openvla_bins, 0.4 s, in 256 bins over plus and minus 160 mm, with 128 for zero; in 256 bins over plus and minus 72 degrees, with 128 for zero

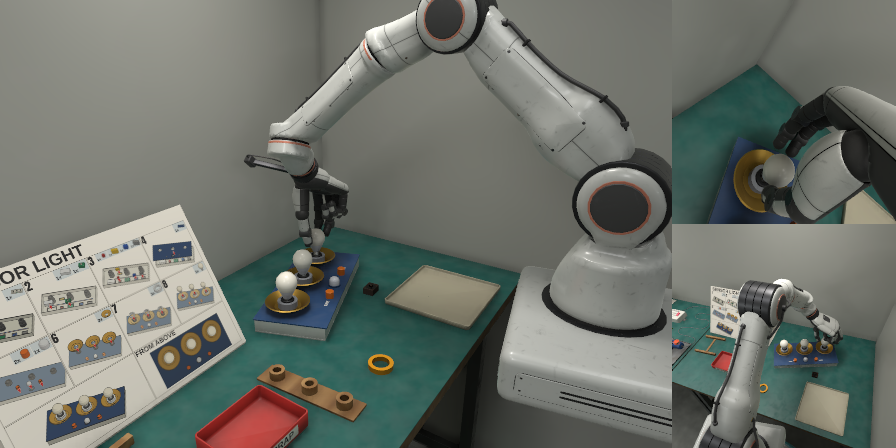R -51 22 1243, 2 93 37, 43 -34 83, 53, tips 21 30 176, 34 103 178, 9 104 178, -14 57 93, -31 56 82. Base. Camera 594, -1 -93 -37

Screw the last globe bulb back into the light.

128 129 126 127 63 101 82 128 131 128 128 123 128 128 124 129 128 128 129 129 127 130 128 128 128
